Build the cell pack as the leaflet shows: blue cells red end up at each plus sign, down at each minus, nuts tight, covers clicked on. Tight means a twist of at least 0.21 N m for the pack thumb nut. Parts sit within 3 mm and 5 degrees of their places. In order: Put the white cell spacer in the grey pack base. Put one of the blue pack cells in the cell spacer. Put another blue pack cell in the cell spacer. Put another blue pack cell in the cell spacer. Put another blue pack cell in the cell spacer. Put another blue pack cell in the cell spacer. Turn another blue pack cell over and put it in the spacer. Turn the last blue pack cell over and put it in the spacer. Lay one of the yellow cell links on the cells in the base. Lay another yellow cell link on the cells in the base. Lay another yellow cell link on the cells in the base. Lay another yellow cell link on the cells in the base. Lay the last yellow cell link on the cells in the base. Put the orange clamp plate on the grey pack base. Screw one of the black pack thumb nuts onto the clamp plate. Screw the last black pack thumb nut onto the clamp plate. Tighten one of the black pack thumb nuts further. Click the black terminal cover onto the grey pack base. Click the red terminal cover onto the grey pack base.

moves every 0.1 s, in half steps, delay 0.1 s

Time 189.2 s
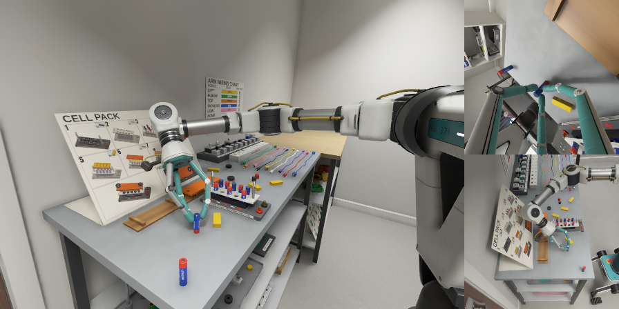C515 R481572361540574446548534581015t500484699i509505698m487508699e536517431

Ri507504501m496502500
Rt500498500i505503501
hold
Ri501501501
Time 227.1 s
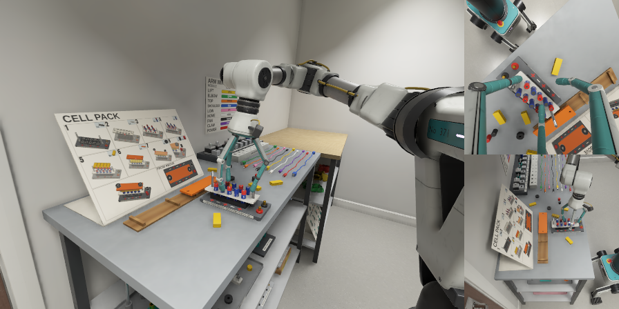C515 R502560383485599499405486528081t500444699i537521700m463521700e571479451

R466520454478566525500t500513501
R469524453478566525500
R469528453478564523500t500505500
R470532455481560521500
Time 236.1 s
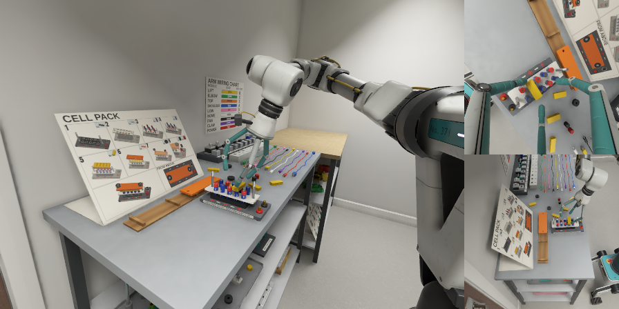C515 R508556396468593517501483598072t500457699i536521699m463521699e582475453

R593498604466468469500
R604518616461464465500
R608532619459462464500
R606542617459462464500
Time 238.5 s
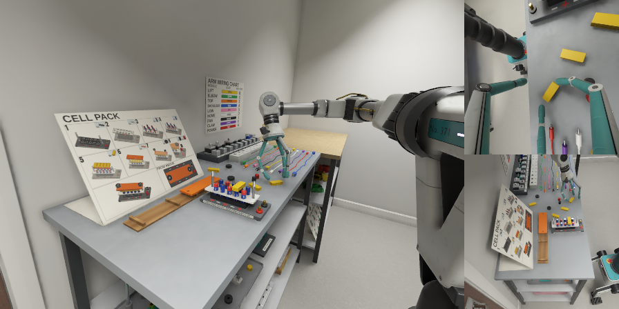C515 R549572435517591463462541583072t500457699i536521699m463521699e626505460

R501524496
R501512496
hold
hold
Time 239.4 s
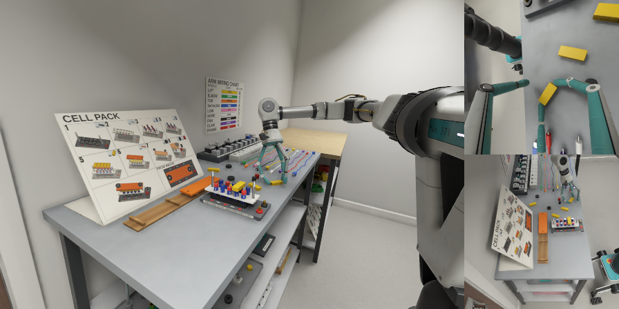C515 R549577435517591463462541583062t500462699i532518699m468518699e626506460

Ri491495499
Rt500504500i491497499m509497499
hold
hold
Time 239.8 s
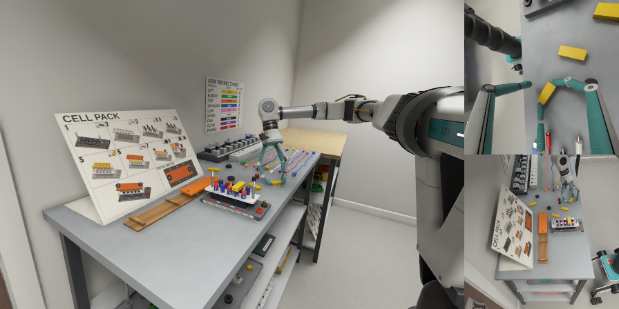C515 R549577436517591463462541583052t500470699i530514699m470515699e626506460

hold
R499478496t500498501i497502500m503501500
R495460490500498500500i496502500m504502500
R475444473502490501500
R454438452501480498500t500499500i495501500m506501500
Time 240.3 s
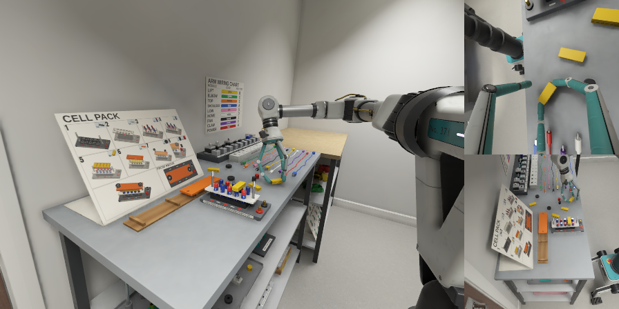C515 R548574435517591463462541583055t500469700i531517700m469517700e626505460

R429438430501470498500i494500500m506500500
R413442415501464498500m507499500
R404448403500460500500i493499499m507498499
R401452400500458500500i492498499m508498499
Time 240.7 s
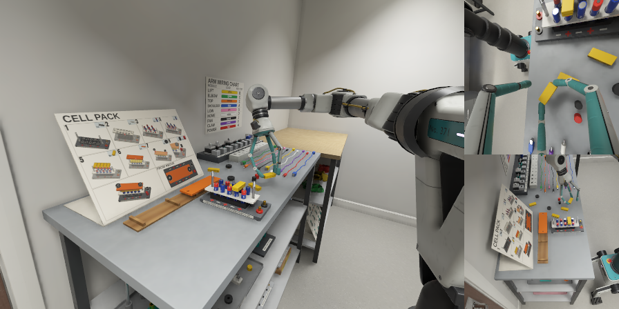C515 R536563423524591467447541575056t500468699i531518700m470517701e606499462

R400456398499458502500i491498498m508498498
R398462397499456502500m509498498
R398468395499456502500i490498498
R402472398500458500500i490498498m510498498e356422439
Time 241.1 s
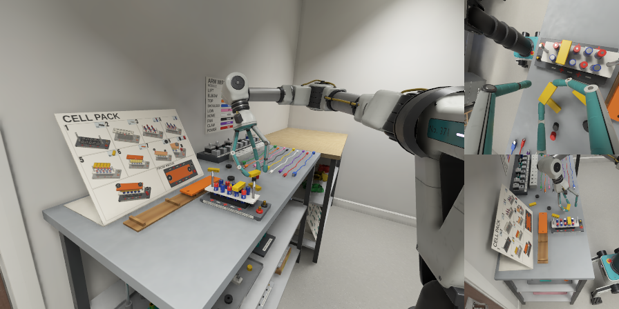C515 R520557408531591474431541560055t500468699i530517700m470517700e580493458

R413482410500462500500i490497498e376430434
R429490426500470500500i489497498m511497498e399446442
R455506450499480502500e436484463
R475518473i488497498
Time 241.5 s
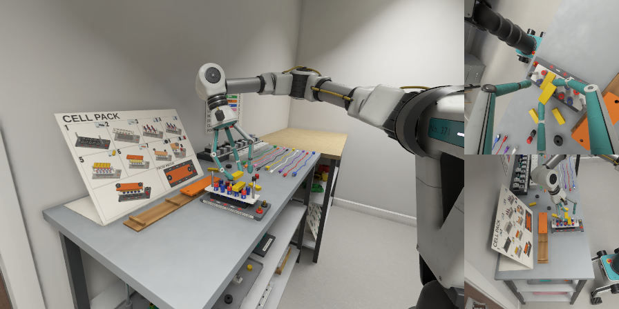C515 R508555396536591480422541547054t500468699i530516700m470516700e565485450

R488516490499496502500m512497497
Ri487497497
R501502496m513498497
Ri486498497
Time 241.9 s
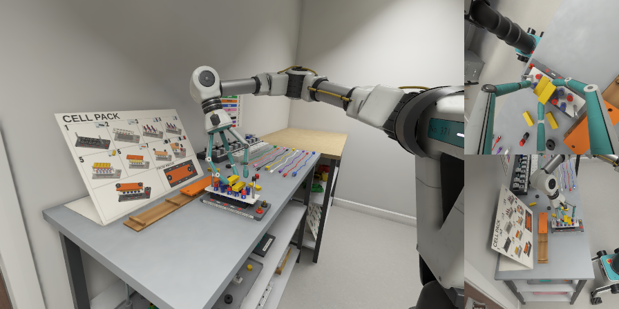C515 R506558395536591480420541544054t500468699i530516700m470516700e560485447

Rm514498497
Ri486498497
Ri485498497m515498497
hold
Rm516498497
Ri484498497
Rm517498497
Ri483498497
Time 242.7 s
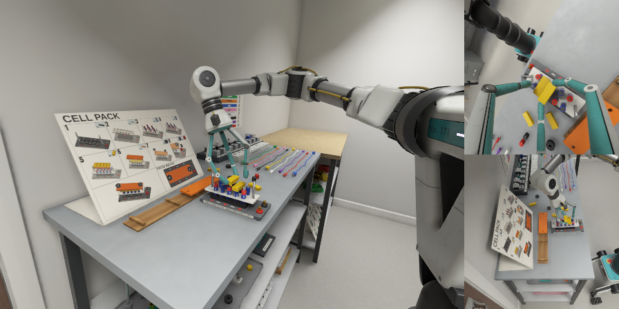C515 R506558394536591480420541544054t500468699i530516700m470516699e560485447

hold
Rm518498497
Ri482498496
Rm519498497
R501498498502498501500i481499496
R501500498503498503500m520498496
R501500498503496503500i481498496m520497496
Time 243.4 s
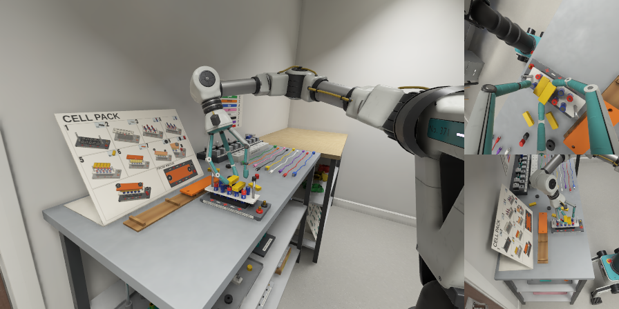C515 R506558395536591481420541544054t500468699i529516700m470517700e560485447

R501500496503496503500i481498496m521497496
R501504498i480498496
R501508498m522497496
R501512498m522497495
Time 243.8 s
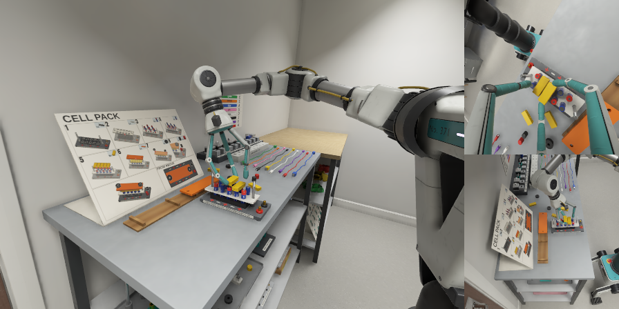C515 R506558395535592483418539543054t500468699i529517700m470517700e560484447

R503514499i479497496m523496495
R501514496
R501512496
R501508496i478497495m524496494
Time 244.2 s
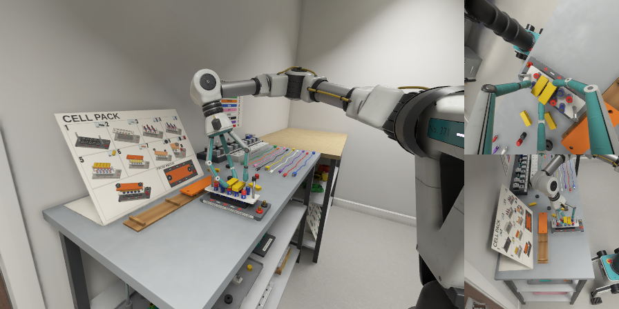C515 R506561395535592483418539543054t500468699i530517700m470517700e560485447

hold
Ri477497495
Rm524496494
Ri476497495m525496494
hold
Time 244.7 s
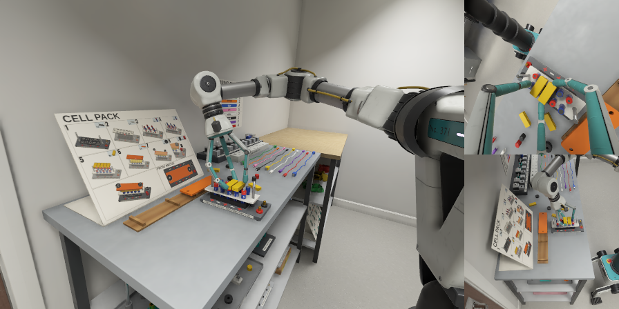C515 R506562395535592483418539543053t500468699i530516700m471516700e560486447

Rt500494500i482500495m519500495
Rt500490500i486503496m515503496
Ri488504496m513503496
Ri488504497m512503497
Ri490503498m511502497
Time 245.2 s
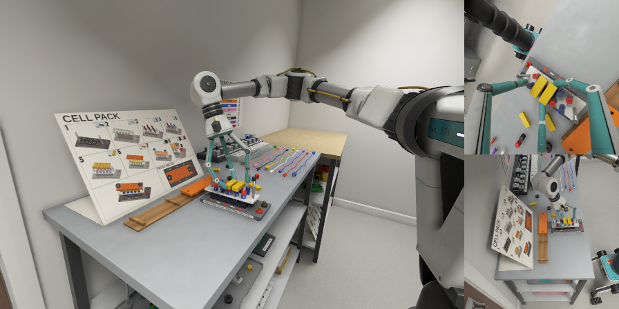C515 R506562395535592483418539543062t500459699i530519698m470519699e560486447

Ri491503499m510502498
Ri492503500m508502499
Ri493503500m507502499
Ri495503500m506502500
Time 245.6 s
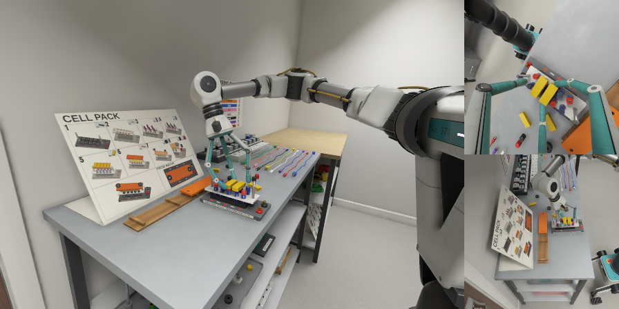C515 R506562395535592483418539543064t500458699i530521698m470520698e560486447

Ri496502500m505502500
Ri497502500m504502500
Ri498502500m503502500
Ri499502500m501502500
Ri500502501m500502501
Ri501501501m499501501
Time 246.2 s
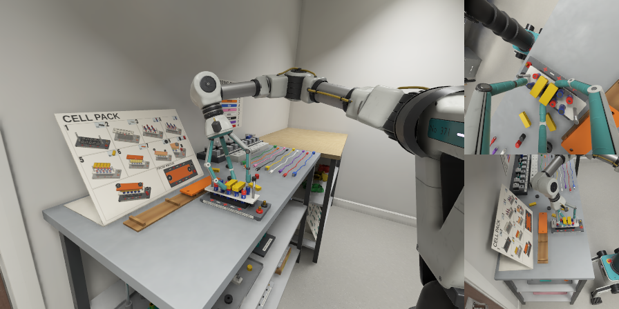C515 R506562395535592483418539543067t500458699i532523699m469522699e560486447

Ri501500501m499500501
Ri503499500m497499500
Ri504499500m496499500
Ri503499500
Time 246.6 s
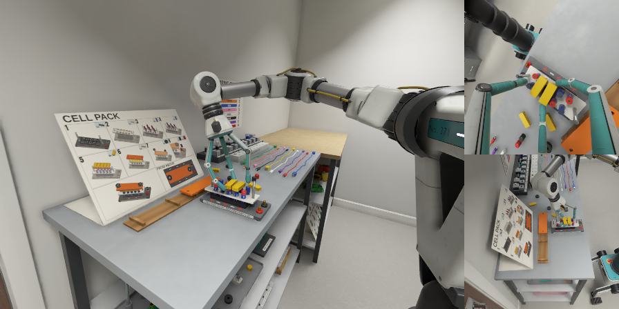C515 R506562395535592483418539543070t500458699i535522700m465521700e560486447

Ri502499500m498500500
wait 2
Rt500506500i495497500m505497500
Rt500510500m509495500
Rt500505500i495497500m504497500
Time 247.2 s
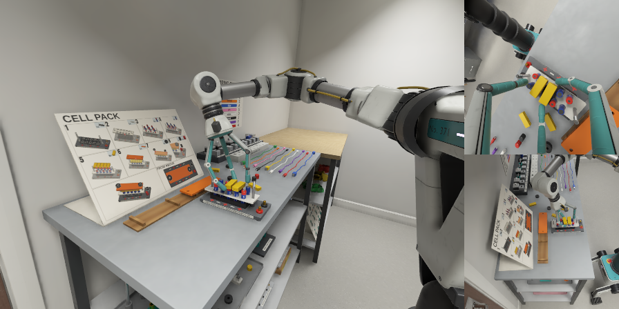C515 R506562395535592483418539543061t500464700i533519700m468519700e560486447

Rt500504500i495497500m504497500
Rt500503499i495498499m504498499
Rt500507499i491496498m510495498
Rt500505499i491496498
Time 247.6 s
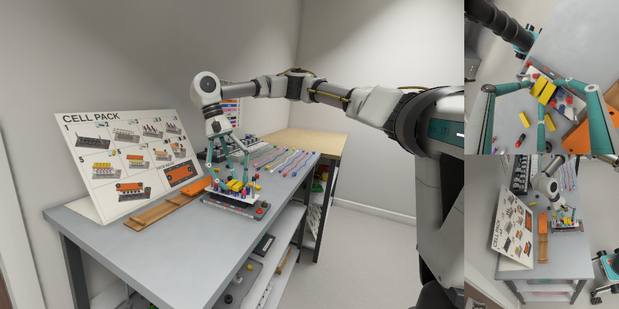C515 R506562395535592483418539543053t500470699i531516700m470516699e560486447

hold
Rt500496501i496500500m502501500
Rm503502500
Ri495501500
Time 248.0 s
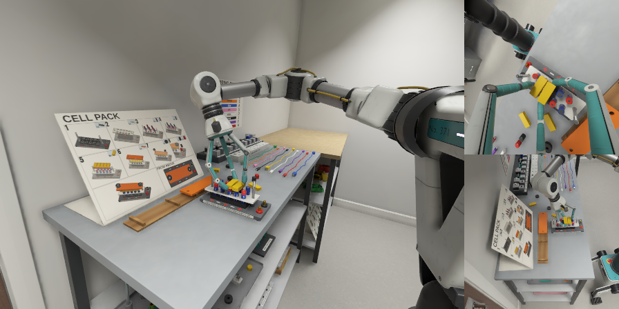C515 R506562395535592483418539543053t500470699i531516700m469515700e560486447

Ri494500500m505501500
Ri493500499
Ri493499499m506500499
Ri493499499m507499499
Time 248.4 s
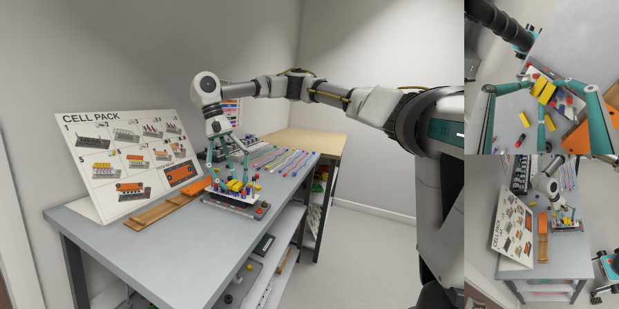C515 R506562395535592483418539543055t500468699i530517700m469517700e560486447

Ri492498499m508499499
R501490498
R501482498m509499498
R501476498i491498498m510498498
R501474496
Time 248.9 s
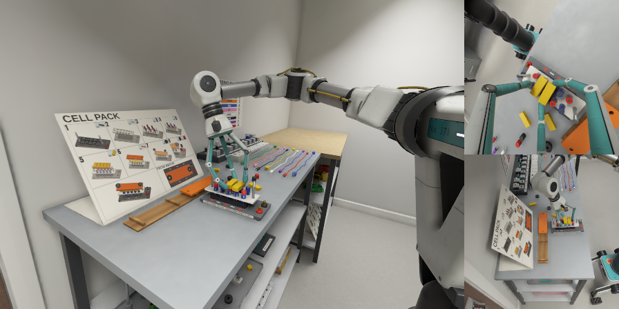C515 R506561395535592483418539543055t500468699i530517700m469517700e560485447

Ri490498498m510498498
Ri489498498m511498498
R503494499
Rm512498498
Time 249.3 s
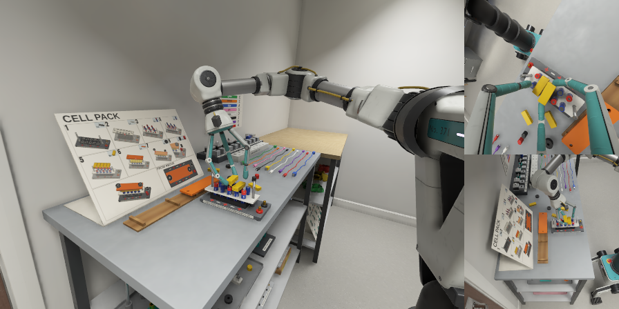C515 R506558395535592483418539543054t500468699i530517700m470517700e560485447

Ri488497498m512497498
Rm513497498
Ri487497498
Ri487497497m514497497
Ri486498497
Rm514497497
Ri485498497m515497497
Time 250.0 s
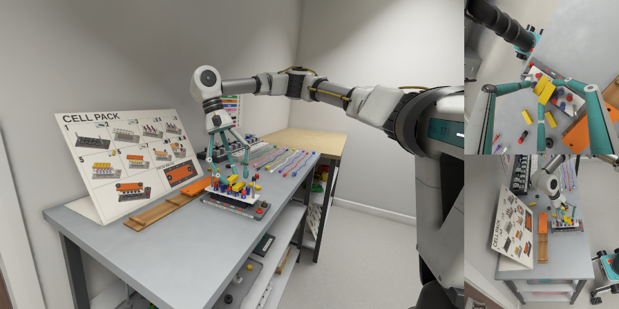C515 R506558395535592483418539543054t500468699i530516700m470516700e560485447

hold
Ri484498497m516497497
hold
Ri483498497
Rm517497497
R501498496501502503500
R501498496503502505500i482497496m518497496
R501498496503504505500
R504498495503504505500i481497496m519497496
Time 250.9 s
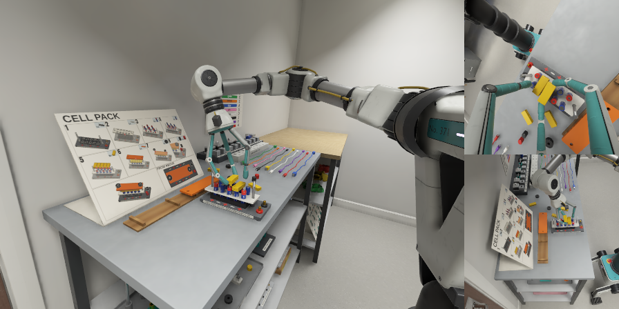C515 R506558395533593484418537544053t500468699i530516700m470516700e561484447

R504500495503504505500
R504500495502504507500
R503500497502504507500i480497496m520497496
R503500497502504507500
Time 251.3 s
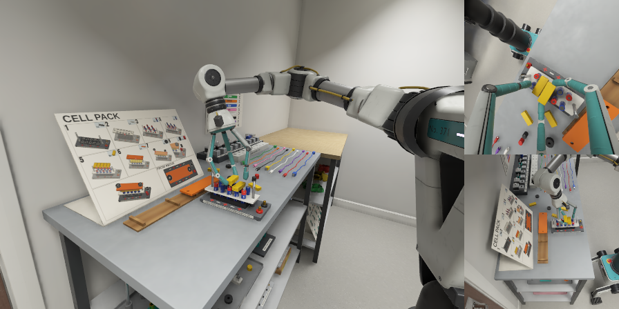C515 R506559394530594484418534546053t500468699i530516700m470516700e562484448

R501500496503506505500i479497496m521497496
R502500494503504505500
R501504496i478497495
R503508497501502503500m522497495
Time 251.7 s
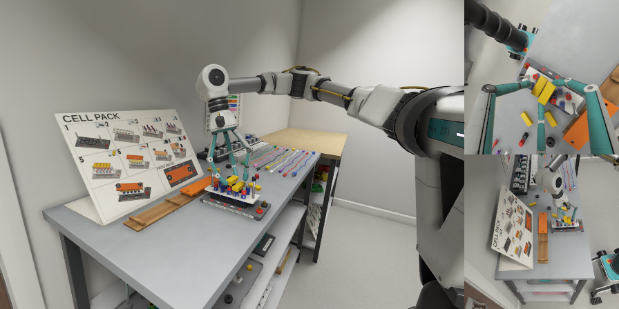C515 R506559394527595484418531549053t500468699i530516700m470516700e564484449

R503510499
R501512498i477497495e499502502
R501512498m523497495
R501512496
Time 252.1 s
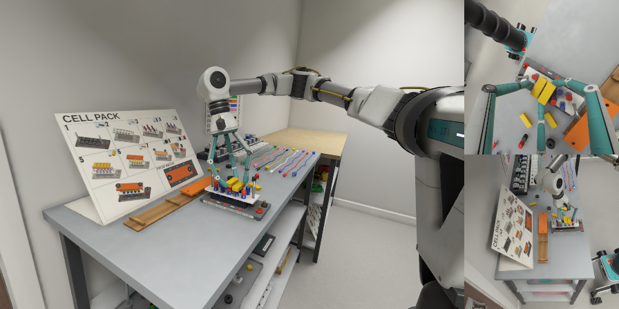C515 R506561394526595484418530549053t500468699i530516700m470516700e564485449

Ri476497495m524497495
hold
R501500498
Ri475496494m525496494
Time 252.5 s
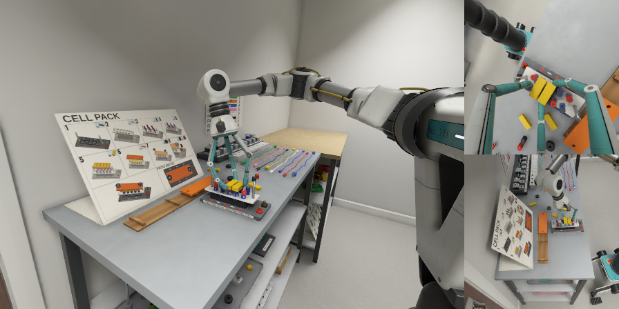C515 R506563394526595484418530549053t500468699i530517700m470516700e564485449

hold
Rm526496494
Rt500493500i480500495m520500495
Rt500489500i485503496m516503496
Ri486503496m514503496
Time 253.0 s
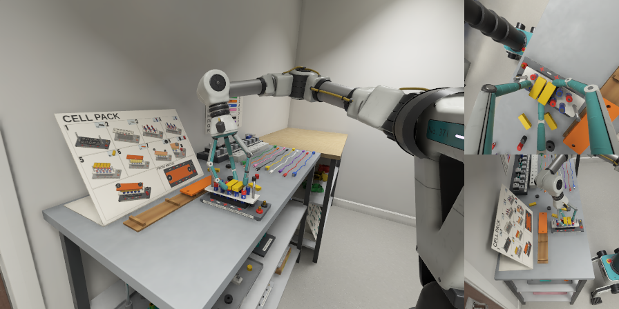C515 R506563394526595484418530549055t500466699i530517700m470516700e564485449

Ri487502497m513502497
Ri488502497m512501497
Ri490502498m511501498
Ri491502498m509501498
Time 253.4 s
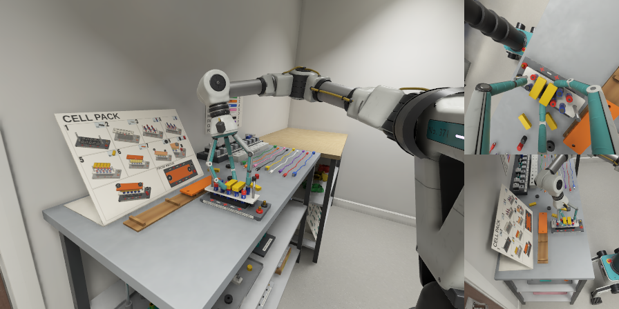C515 R506563394526595484418530549064t500458699i530520698m470520698e564485449

Ri492501499m508501499
Ri493501499m507501499
Ri495502499m506501499
Ri496502500m505501500
Ri497502500m504501500
Ri498502501m503501500
Ri499502501m502502500
Ri500501500m501502500
Ri501501500m499502500
Ri502500500m499501500
Ri502500500m498500500
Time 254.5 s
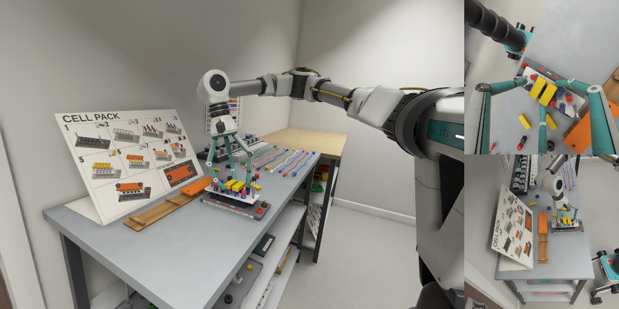C515 R506563394526595484418530549067t500458699i532522699m468522699e564485449

Rt500503500i499496500m501497500
Rt500505500i497496500m502495500
Rt500505500i497496500
Rt500505500i497498500m503498500
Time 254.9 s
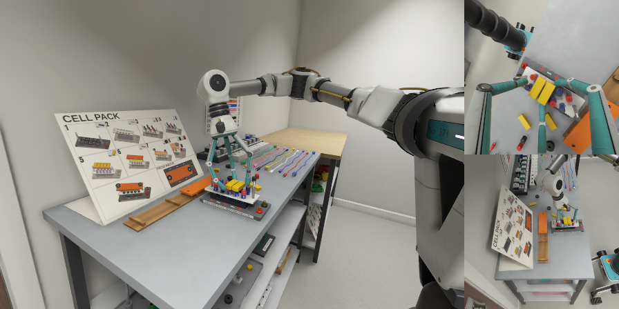C515 R506563394526595484418530549062t500462699i532519699m468519699e564485449

Rt500502500i497498500m503499500
Rt500502499i495497499m505498499
Rt500504499i493497499m506497499
Rm506497499
